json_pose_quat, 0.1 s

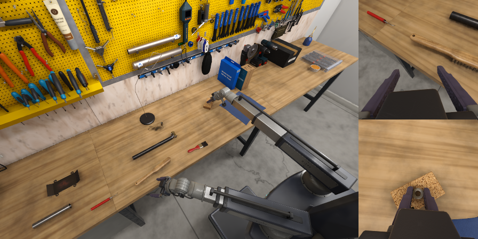R 902 -151 945, 56 1 -83, 2 -100 1, 22. L 513 559 966, 52 43 -74, 64 -77 0, 80. Camera 189 589 1930, 54 -33 -78, -54 -84 -1
{"right": {"position": [0.902, -0.151, 0.945], "rotation": [0.000, -0.957, -0.010, -0.291], "gripper": 0.022}, "left": {"position": [0.513, 0.559, 0.966], "rotation": [0.123, -0.877, -0.318, -0.338], "gripper": 0.080}}

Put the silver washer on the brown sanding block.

{"right": {"position": [0.902, -0.151, 0.946], "rotation": [0.000, -0.956, -0.010, -0.292], "gripper": 0.032}}
